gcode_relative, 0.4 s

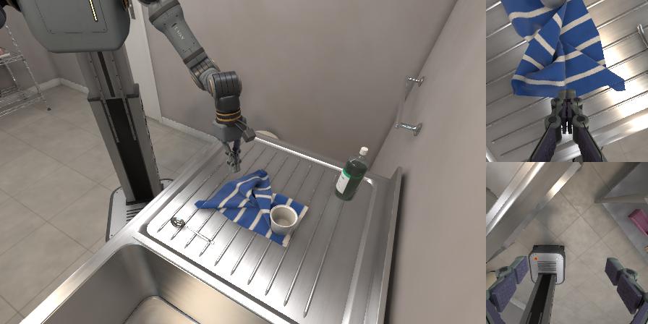R 642 -216 200, 0 0 -100, 0 -100 0, 106. L 532 379 95, 20 8 -98, 35 -94 0, 0. Camera 1059 226 601, -71 24 -67, 28 96 5

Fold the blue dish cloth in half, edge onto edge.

T2 G91 G1 X-1.9 Y-0.4 Z0.4 A-0.2 B0.1 C0.0 S0.0
